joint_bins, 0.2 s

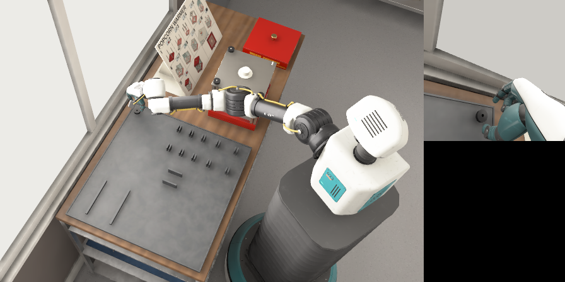R joints 15 60 58 27 -63 58, 359 -779 69, 0 0 -100, 24 -97 0, 29, tips 15 16 124, 15 77 125, 6 44 74, -10 40 66, -22 39 59. Torso joints 342. Base. Camera 784 222 1583, -34 -39 -86, -83 55 8

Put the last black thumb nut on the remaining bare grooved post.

132 121 117 122 136 125 77 128 128 128 128 128 128 128 128 128 128 128 128 128 128 128 128 128 128 128
